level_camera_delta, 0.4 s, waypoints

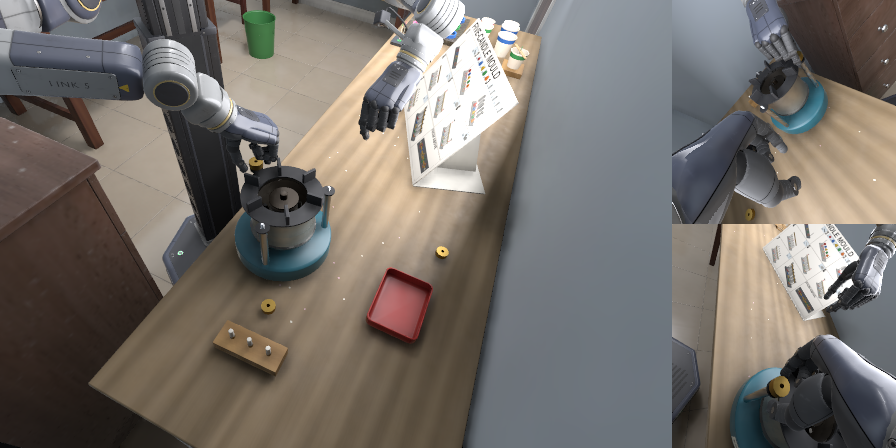R -107 480 533, 0 100 -1, 84 0 54, 19, tips 15 23 124, 15 71 125, 7 43 72, -10 40 63, -22 40 57. L 125 456 636, 0 100 0, 66 0 75, 21, tips 15 -22 124, 15 -72 125, 6 -44 74, -10 -40 66, -21 -39 59. Base. Camera 649, 8 77 63, 100 -10 0

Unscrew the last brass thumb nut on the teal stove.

R500500501501559500500t500500500i500500500m500501502r500500502l500500501 L501500500500500500499t500500500i500500500m500500500r500500500l501500500 B500500500
